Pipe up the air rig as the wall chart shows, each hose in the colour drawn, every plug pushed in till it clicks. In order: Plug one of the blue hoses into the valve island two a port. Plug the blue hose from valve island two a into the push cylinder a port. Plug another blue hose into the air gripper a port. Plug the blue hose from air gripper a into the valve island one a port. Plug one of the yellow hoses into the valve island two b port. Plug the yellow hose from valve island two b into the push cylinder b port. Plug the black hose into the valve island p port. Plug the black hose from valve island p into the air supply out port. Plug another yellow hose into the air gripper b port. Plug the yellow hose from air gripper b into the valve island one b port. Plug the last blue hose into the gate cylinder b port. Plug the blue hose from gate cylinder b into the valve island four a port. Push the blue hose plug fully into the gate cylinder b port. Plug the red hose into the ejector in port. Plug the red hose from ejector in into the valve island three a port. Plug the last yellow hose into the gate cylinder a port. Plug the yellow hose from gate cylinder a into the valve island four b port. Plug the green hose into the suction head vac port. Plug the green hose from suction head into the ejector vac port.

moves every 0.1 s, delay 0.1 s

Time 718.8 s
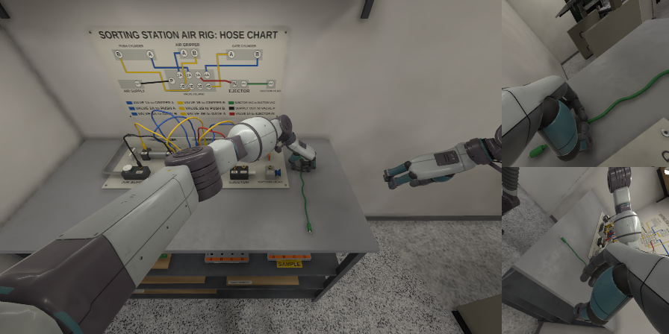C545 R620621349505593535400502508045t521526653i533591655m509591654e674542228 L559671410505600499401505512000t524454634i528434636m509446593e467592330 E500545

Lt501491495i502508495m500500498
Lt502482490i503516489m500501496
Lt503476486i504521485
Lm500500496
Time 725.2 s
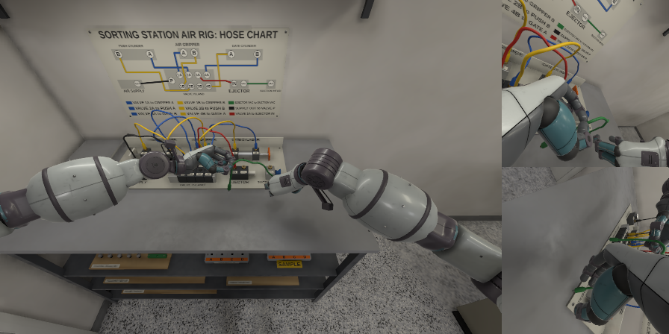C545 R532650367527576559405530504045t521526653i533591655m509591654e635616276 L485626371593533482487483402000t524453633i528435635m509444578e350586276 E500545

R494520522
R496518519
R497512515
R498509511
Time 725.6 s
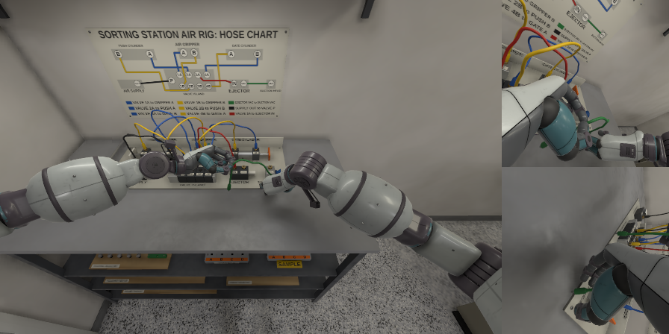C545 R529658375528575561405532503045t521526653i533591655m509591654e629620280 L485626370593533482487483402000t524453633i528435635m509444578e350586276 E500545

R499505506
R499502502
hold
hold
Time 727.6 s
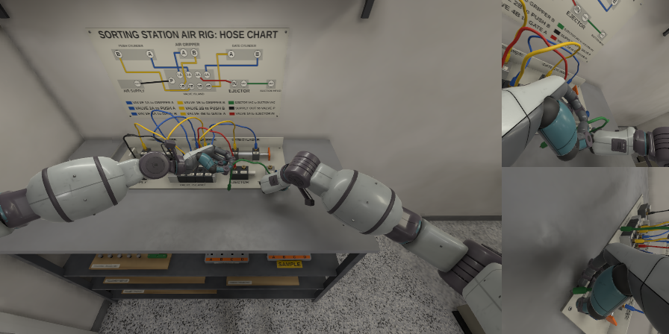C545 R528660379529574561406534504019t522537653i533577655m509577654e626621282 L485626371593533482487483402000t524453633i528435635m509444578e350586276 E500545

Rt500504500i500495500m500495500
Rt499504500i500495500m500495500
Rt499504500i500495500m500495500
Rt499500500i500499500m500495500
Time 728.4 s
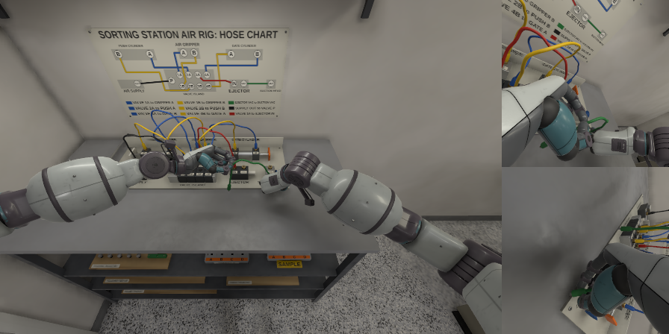C545 R528660379529574561406534504004t521544653i534571655m509565653e626621282 L485626371593533482487483402000t524453633i528435635m509444578e350586276 E500545

Rt503521493i498487495
Rt505518494i497485495
Ri496483493m500496498
Ri496483494
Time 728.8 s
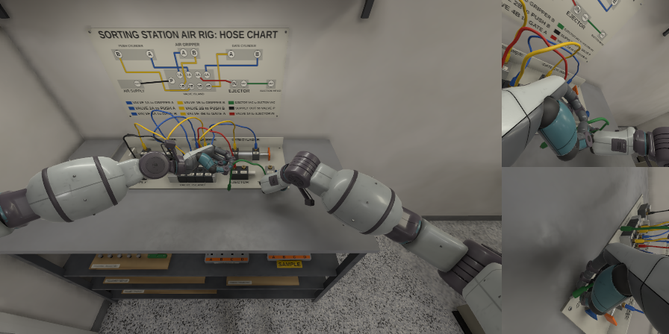C545 R528660379529574561406534504000t519549652i535571655m508562651e626621282 L485626371593533482487483402000t524453633i528435635m509444578e350586276 E500545

R500498500t506517494
R501486500 L501499503502501499500
R501472501 L502497507503503498500
R500459501 L503496509504503497500
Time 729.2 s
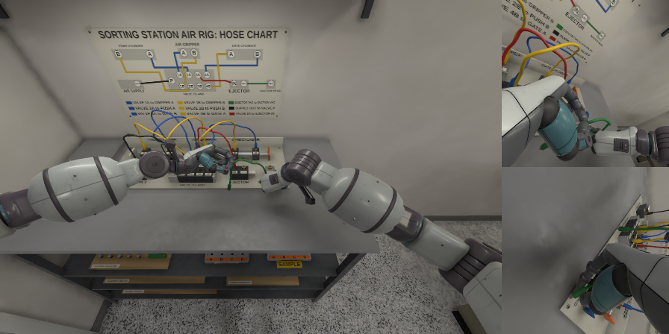C545 R528656379529573561406534504000t519548652i535570655m509562651e626620282 L485625371593533481486484402000t524453633i528435635m509444578e350587276 E500545

R500455502499500501500 L504495511505503496500
R499459503497501504500t507518494i495483493m499495498 L504494511505504496500
R498469505495502508500 L504494512505504496500
R498479505494503512500 L504493513506504495500
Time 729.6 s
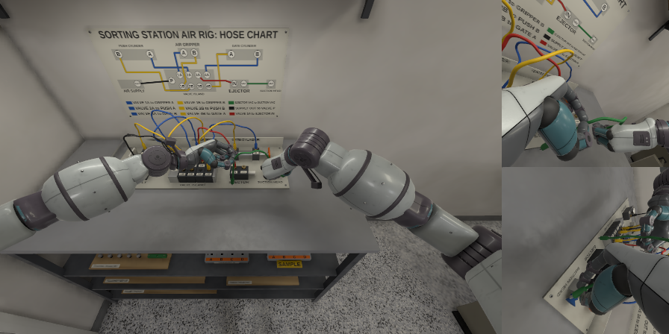C545 R528640379527576559405530504000t519548652i535570655m509561651e628614287 L486623376593530478480492402000t524453633i528435635m509444578e354596276 E500545

R499486506493504514500 L504493514507504495500
R500492506491504516500 L504493514507504495500
R499494507492504516500 L505493513506504495500e518519507
R499497507492504516500 L505494513506504496500
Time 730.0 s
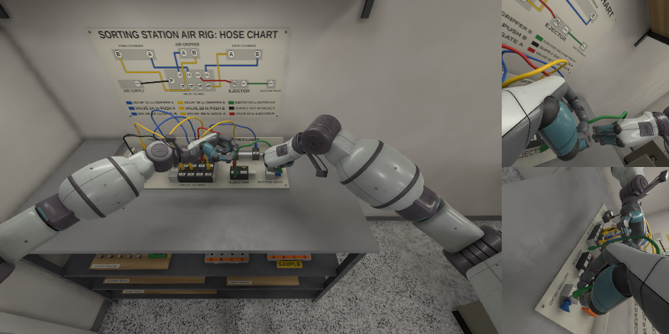C545 R526635381513586549401511507000t519548652i534570655m508561651e628614287 L488620381593526475474502404000t524453633i528435635m509444578e361606277 E500545

R498499507492504516500 L505493513506504496500
R499500508492504516500t508519493i497482493 L504494512505504496500
R499501511492504516500 L504494511505504496500
R499505518493503513500 L503495510505503497500
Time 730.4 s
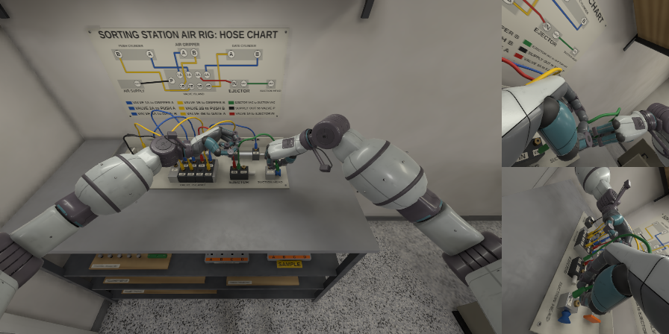C545 R525634384495592538401490513000t519547652i535570655m508561651e628616285 L490617386593523471468511406000t524453633i528435635m509444578e369613281 E500545

R498510525495502509500 L503496508504502497500
R498513529498501505500 L502497507503502497500
R498514529t509519493i494483493 L502497506503502497500
R500513525 L501497506502502498500
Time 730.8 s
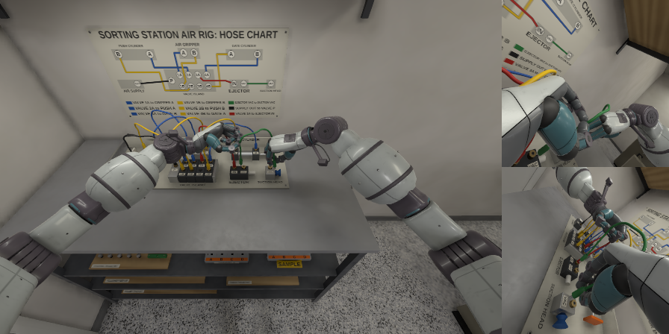C545 R524638394485593532404479516000t519548652i536569655m508561651e623619287 L491616389593521469465518408000t524453633i528435635m509444578e374617284 E500545

R500510518t504521492i496486495 L501497505502502499500
R500505510
hold
hold
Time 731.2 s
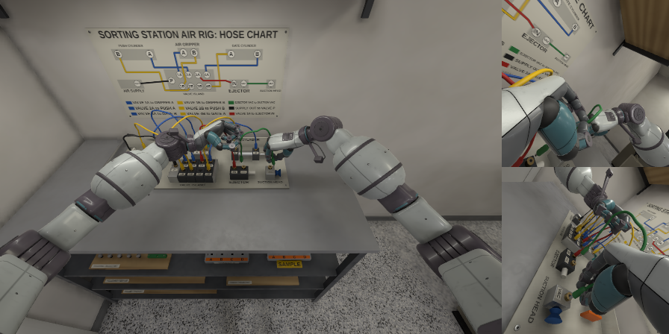C545 R524642400485593532404479516000t518548652i536570656m508561651e618620291 L491615391592520468464520409000t524453633i528435636m509444578e378618285 E500545

hold
L500500500
hold
hold
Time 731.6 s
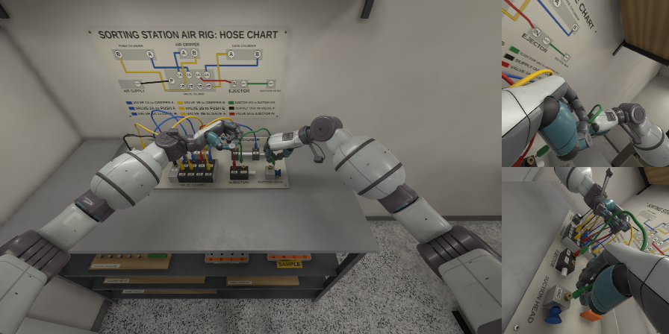C545 R524642401485593533404479516000t518548652i536570656m508561651e618620291 L491615391592520468464520409000t524453633i528435636m509444578e378618285 E500545

hold
hold
R501501500500501502500
R502502499502501506500
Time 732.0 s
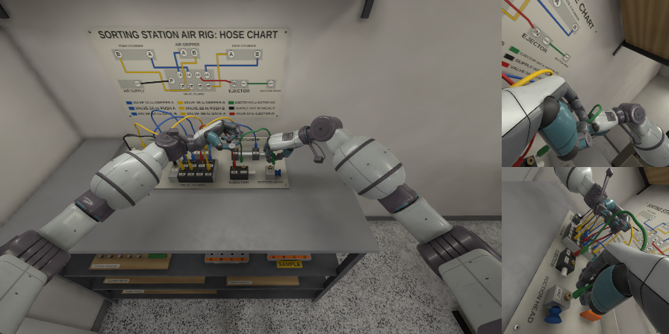C545 R524642401485593533404479516000t518548652i536570656m508561651e618620291 L491615391592520468464520409000t524453633i528435636m509444578e377618286 E500545

R503503499503500509500
R503504498504500511500 Li505522485
R502503499503500510500
R500505500502500506500
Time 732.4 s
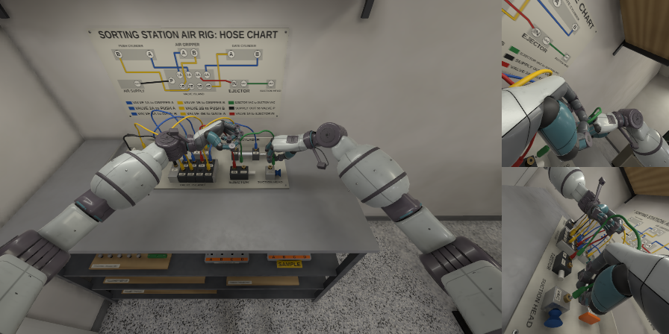C545 R524643400474589537407466515000t518548652i536570656m508561651e619624286 L491615391592520468464520409000t524453633i528435636m509444578e377618285 E500545

R498503502 Lt504477486i505522484
R497502502
R498502502
R498502502
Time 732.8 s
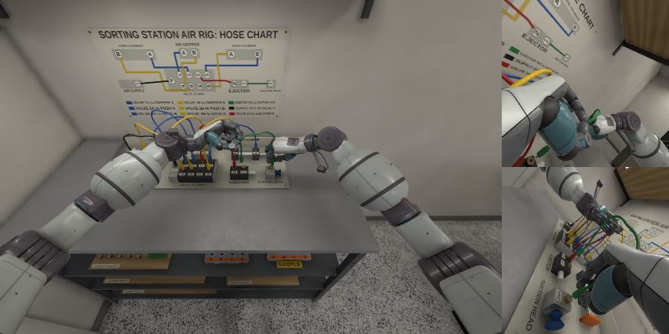C545 R524644401471588538408463515000t518548652i536570656m508561651e619626284 L491615391592520468464520409000t524453634i528435636m509444578e378618285 E500545

R498502502
R498502502
R498502503 L500500500
R498502503
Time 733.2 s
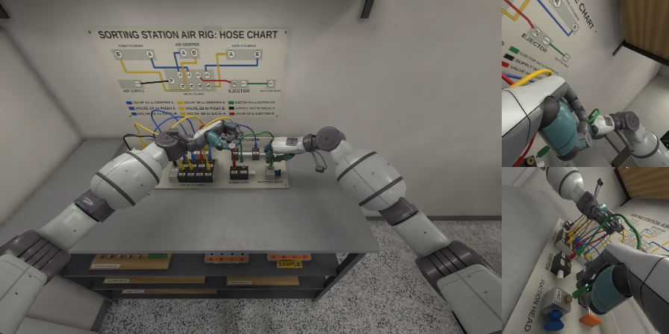C545 R523645402471588538408463515000t518548652i536570656m508561651e617626285 L491615391592520468464520409000t524453634i528435636m509444578e377618286 E500545

R498502502
R498502501
R498502502
R498503502
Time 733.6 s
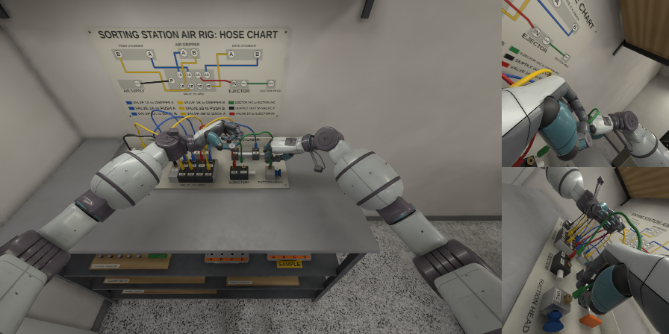C545 R522645403471588538408463515000t518549652i536570656m508561651e616627285 L491615391592520468464520409000t524453634i528435636m509444578e377618286 E500545

R498503502
R498503502
R500500500
R500499500
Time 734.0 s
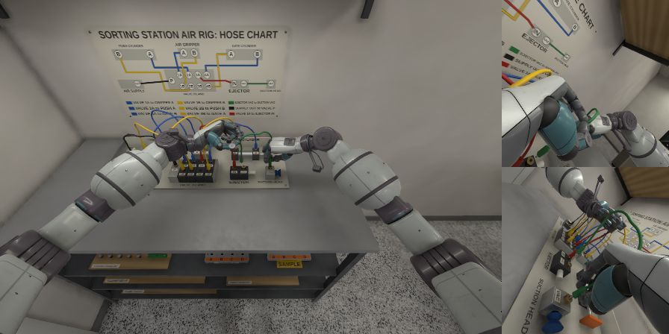C545 R521646404471588538408463515000t518549652i536570656m508561651e615627286 L491615391592520468464520409000t524453634i528435636m509444578e378618286 E500545

hold
hold
hold
hold
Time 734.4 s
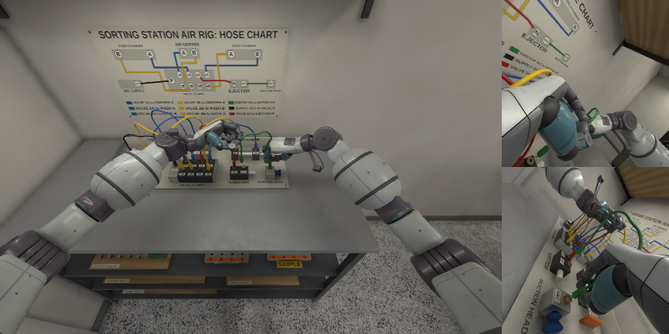C545 R521646403471588538408463515000t518549652i536570656m508561651e616627286 L491615391592520468464520409000t524453634i528435636m509444578e377618285 E500545

R500502501
R500504500
hold
hold
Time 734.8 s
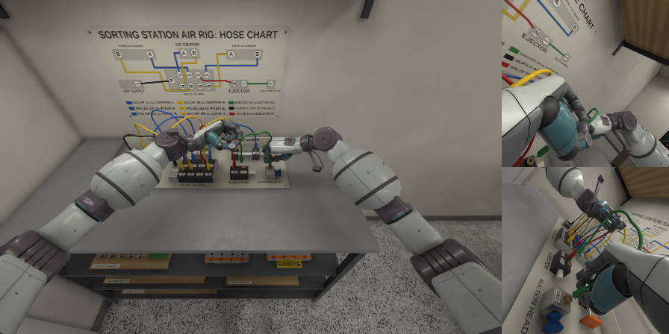C545 R521646403471588538408463515000t518549652i536570656m508561651e615627286 L491615391592520468464520409000t524453634i528435636m509444578e378618286 E500545

hold
R502503499502500504500t506521492i495485494m499494497
R504504498505500507500
R505505497506500509500
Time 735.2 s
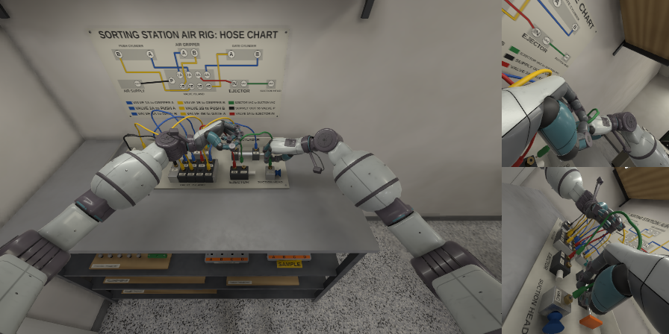C545 R522647403468586539410459514000t518549651i535570656m508561651e616628285 L491615391592520468464520409000t524453634i528435636m509444578e378618285 E500545

R504505498505500509500
R503508499503499507500
R501511500502499504500
R500510501
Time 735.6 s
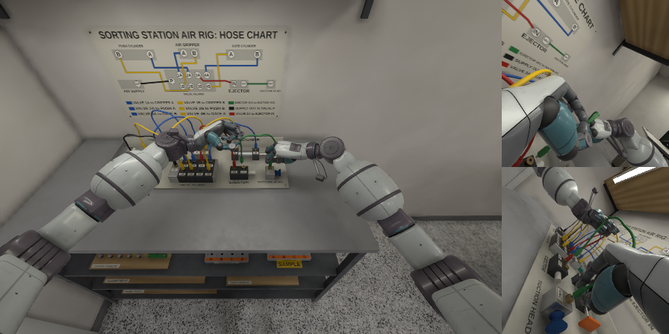C545 R523647403458580544414449511000t518549651i534571656m507561651e615633279 L491615391592520468464520409000t524453634i528435636m509444578e377619286 E500545

hold
hold
hold
hold
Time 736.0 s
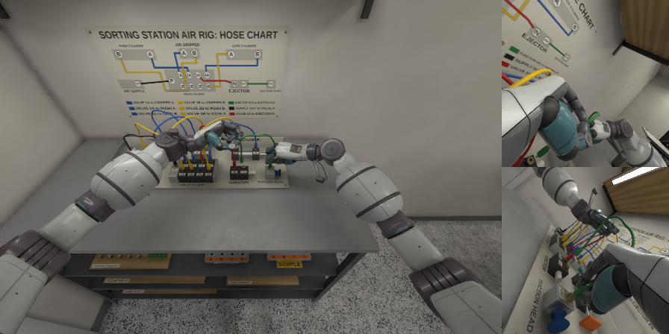C545 R523648403458579545415448511000t518550651i534571656m507561651e614634278 L491615391592520468464520409000t524453634i528435636m509444578e378619286 E500545

R499503500m500494498
R498500500t505510496i498491496m501501500
R498500500t504496501i499502499m501511502
R498500500t504489502i500507499m501516503
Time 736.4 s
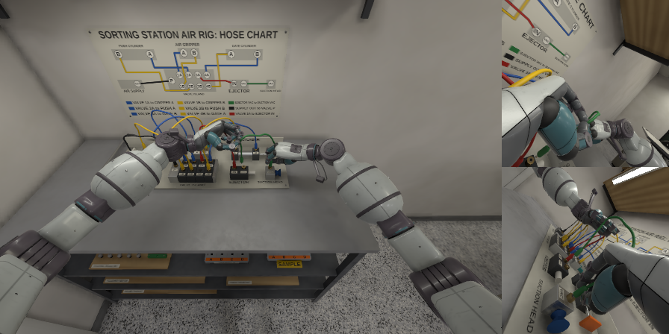C545 R523648402458579545415449511000t518549651i534571655m508563652e614634278 L491615391592520468464520409000t524453634i528435636m509444578e377618285 E500545

R498498499499500497500t504487502i500507499m501516503
R497496499498500492500t504488502i500506500m501511502
R497494500498500487500t502493501i500502500m500506500
R497494500497500484500t500499500m500503500
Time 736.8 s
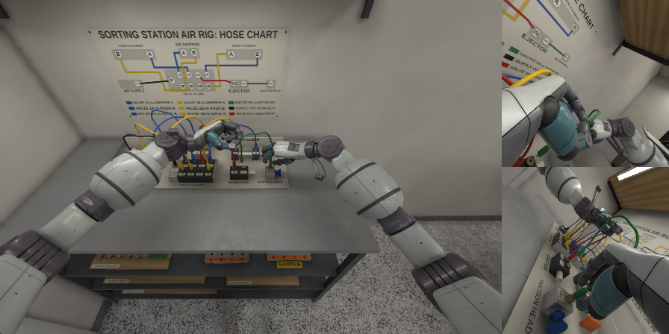C545 R522647402464583543411455511023t522536653i534578654m509580655e615632280 L491614391592520468464521409000t524453634i528435636m509444578e377618286 E500545

R497494500496500482500t499502500m500499500
R497494501496500482500m500497500
R498496500498500488500
R500498500t500501500
